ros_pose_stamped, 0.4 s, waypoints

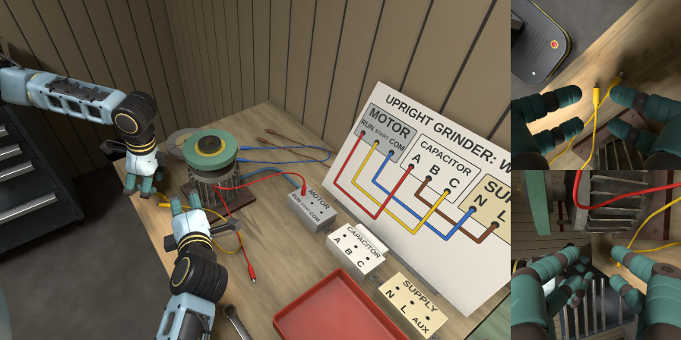R 408 93 916, 40 85 -34, -7 -34 -94, 32, tips 19 -24 131, 19 24 131, -19 24 131, -19 -24 131. L 379 238 877, -10 10 -99, 76 65 -1, 23, tips 19 20 109, 19 -20 109, -19 -20 109, -19 20 109. Base. Camera 247 -320 1453, 45 53 -72, 75 -66 -2
right_pose: {position: {x: 0.4077, y: 0.0931, z: 0.9156}, orientation: {x: -0.805, y: 0.145, z: -0.148, w: 0.556}}
right_gripper: {position: 0.0315}
right_thumb: {thumb_x: 0.0186, thumb_y: -0.0241, thumb_z: 0.1311}
right_index: {index_x: 0.0186, index_y: 0.0236, index_z: 0.1314}
right_middle: {middle_x: -0.0186, middle_y: 0.0236, middle_z: 0.1315}
right_ring: {ring_x: -0.0186, ring_y: -0.0239, ring_z: 0.1314}
left_pose: {position: {x: 0.3791, y: 0.2378, z: 0.8765}, orientation: {x: -0.415, y: -0.907, z: -0.026, w: 0.065}}
left_gripper: {position: 0.0232}
left_thumb: {thumb_x: 0.0186, thumb_y: 0.0195, thumb_z: 0.1094}
left_index: {index_x: 0.0186, index_y: -0.0198, index_z: 0.1090}
left_middle: {middle_x: -0.0186, middle_y: -0.0197, middle_z: 0.1089}
left_ring: {ring_x: -0.0186, ring_y: 0.0198, ring_z: 0.1090}
base: {forward: 0.0000, left: 0.0000, turn_left: 0.000}

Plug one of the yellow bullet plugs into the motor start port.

right_pose: {position: {x: 0.4077, y: 0.0932, z: 0.9156}, orientation: {x: -0.805, y: 0.145, z: -0.148, w: 0.556}}
right_gripper: {position: 0.0316}
right_index: {index_x: 0.0186, index_y: 0.0237, index_z: 0.1317}
left_pose: {position: {x: 0.3873, y: 0.2549, z: 0.8633}, orientation: {x: -0.525, y: -0.848, z: -0.034, w: 0.057}}
left_gripper: {position: 0.0181}
left_thumb: {thumb_x: 0.0185, thumb_y: 0.0183, thumb_z: 0.1083}
left_index: {index_x: 0.0186, index_y: -0.0177, index_z: 0.1081}
left_middle: {middle_x: -0.0186, middle_y: -0.0175, middle_z: 0.1079}
left_ring: {ring_x: -0.0186, ring_y: 0.0177, ring_z: 0.1080}
base: {forward: 0.0002, left: 0.0000, turn_left: 0.000}
